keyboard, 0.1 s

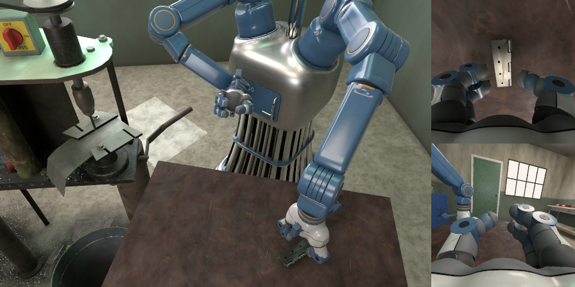R 45 563 696, -10 -36 -93, -99 -6 13, 14, tips 0 -19 115, 15 18 117, -15 18 117. L 207 723 384, 2 100 -3, 52 -3 -85, 38, tips 0 31 108, 15 -30 110, -15 -30 110. Camera 771, 0 71 71, 100 0 0

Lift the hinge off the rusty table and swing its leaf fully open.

R> d1 w1 L> f5
